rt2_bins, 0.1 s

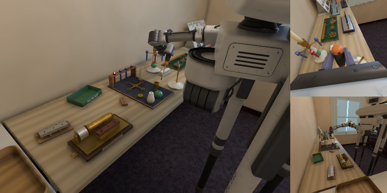R 460 -597 1007, -24 -80 -55, -96 28 0, 33. Base. Camera 277 458 1348, 25 -81 -54, -95 -32 5

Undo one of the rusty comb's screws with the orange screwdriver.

0 128 128 126 108 131 138 252 128 128 128
